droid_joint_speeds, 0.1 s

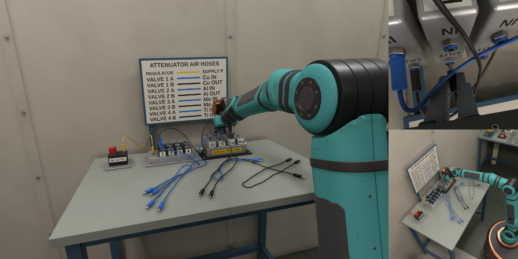R joints 10 9 95 34 25 -41, 917 -99 118, 82 9 -56, -11 99 0, 11. Camera -80 308 380, 93 -27 -24, -29 -96 -4

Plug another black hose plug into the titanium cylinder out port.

[0.00, 0.02, 0.07, 0.12, -0.07, -0.13, 1.00]
